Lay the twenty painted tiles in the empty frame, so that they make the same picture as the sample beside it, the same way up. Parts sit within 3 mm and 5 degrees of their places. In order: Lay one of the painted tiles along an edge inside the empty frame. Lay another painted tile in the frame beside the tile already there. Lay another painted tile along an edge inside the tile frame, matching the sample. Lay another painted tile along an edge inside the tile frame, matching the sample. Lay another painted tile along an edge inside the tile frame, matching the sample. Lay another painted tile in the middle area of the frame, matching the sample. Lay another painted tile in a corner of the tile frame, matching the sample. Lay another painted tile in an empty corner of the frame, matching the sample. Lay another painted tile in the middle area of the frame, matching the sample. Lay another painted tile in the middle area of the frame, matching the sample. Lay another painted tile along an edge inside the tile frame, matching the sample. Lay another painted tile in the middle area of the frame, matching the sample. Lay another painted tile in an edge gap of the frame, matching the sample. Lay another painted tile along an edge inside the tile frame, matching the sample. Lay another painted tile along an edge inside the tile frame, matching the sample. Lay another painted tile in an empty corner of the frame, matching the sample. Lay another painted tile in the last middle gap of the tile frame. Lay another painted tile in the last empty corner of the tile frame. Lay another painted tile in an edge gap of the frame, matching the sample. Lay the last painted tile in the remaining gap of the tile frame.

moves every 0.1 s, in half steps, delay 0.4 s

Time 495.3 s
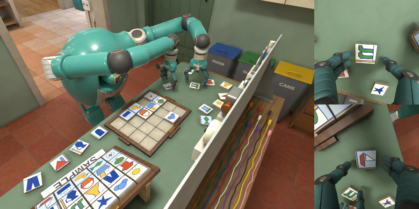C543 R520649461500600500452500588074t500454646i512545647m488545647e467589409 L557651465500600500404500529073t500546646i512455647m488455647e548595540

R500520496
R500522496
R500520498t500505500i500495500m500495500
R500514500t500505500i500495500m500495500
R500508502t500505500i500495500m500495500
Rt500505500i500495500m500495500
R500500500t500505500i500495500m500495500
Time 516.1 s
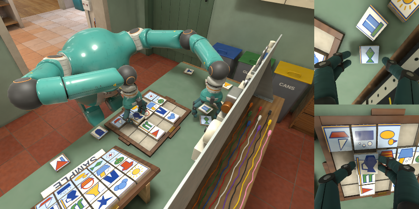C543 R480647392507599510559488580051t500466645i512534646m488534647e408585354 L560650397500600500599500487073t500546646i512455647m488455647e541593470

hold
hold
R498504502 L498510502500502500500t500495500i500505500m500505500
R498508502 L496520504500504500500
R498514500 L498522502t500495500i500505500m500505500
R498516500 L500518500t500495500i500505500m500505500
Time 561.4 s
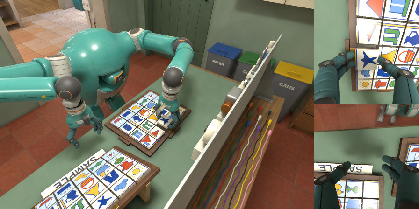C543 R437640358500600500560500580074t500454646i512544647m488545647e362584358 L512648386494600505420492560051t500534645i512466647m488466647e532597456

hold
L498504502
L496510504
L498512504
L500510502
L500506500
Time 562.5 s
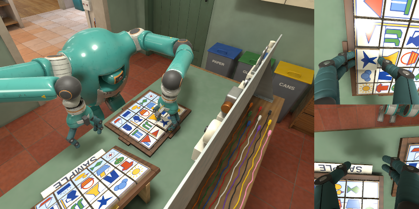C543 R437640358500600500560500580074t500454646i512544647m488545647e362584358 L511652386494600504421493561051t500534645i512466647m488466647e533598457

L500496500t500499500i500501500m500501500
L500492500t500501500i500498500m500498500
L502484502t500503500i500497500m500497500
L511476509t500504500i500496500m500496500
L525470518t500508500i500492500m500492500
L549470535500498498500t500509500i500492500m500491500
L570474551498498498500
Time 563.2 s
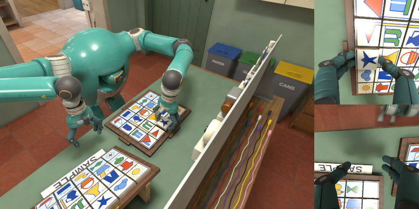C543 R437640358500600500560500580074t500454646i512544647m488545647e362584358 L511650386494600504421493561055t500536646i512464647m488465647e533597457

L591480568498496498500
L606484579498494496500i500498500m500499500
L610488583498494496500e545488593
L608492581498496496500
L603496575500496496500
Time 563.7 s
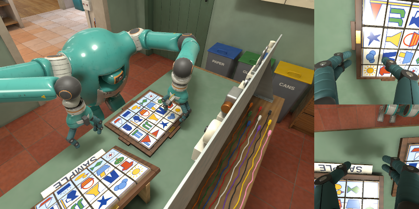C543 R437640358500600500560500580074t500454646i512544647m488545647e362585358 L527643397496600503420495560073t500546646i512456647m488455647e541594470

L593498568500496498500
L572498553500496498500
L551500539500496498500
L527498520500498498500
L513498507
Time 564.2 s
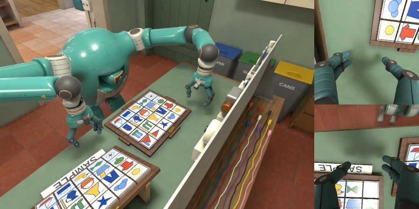C543 R437640358500600500560500580074t500454646i512544647m488545647e362584358 L553641417499600501417499556074t500546646i512455647m488455647e550593489

L504500502
hold
hold
hold
hold
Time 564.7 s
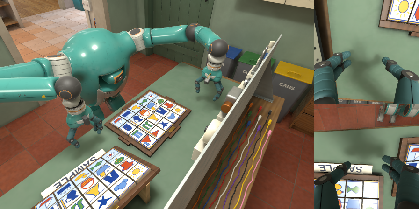C543 R437640358500600500560500580074t500454646i512544647m488545647e362584358 L563640424500600500416500555074t500546646i512455647m488455647e552593498

hold
hold
hold
hold
hold
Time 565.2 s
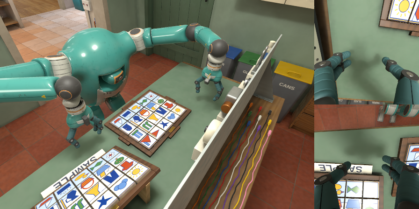C543 R437640358500600500560500580074t500454646i512544647m488545647e362584358 L563640424500600500416500555074t500546646i512455647m488455647e552593498

hold
hold
hold
hold
hold
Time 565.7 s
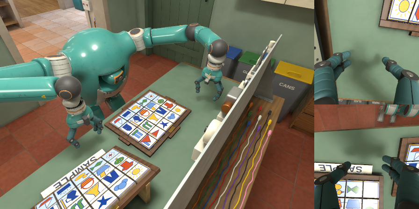C543 R437640358500600500560500580074t500454646i512544647m488545647e362584358 L563640424500600500416500555074t500546646i512455647m488455647e552593498

done
